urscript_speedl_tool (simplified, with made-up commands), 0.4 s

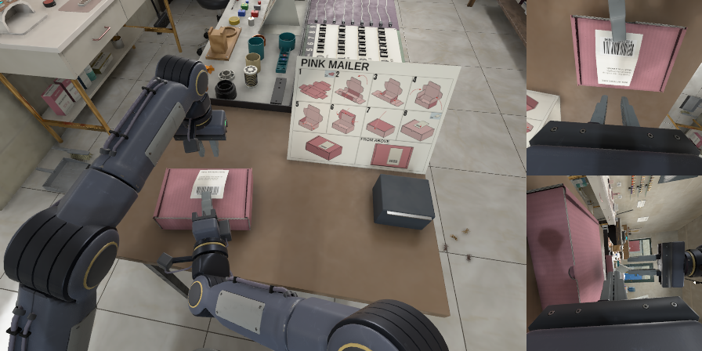R -147 556 325, -18 11 98, 0 -99 11, 0. L -147 517 434, 0 99 10, -100 0 2, 24. Base. Camera 677, -2 82 57, 100 3 0

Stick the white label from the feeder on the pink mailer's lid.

right: speedl(in_tool([-0.001, -0.073, -0.003, 0.00, 0.00, 0.00]), a=5)
right: rq_move(255)
left: speedl(in_tool([0.096, -0.002, 0.076, 0.00, 0.18, 0.00]), a=5)
left: rq_move(200)
set_base([0.000, 0.000, 0.000])
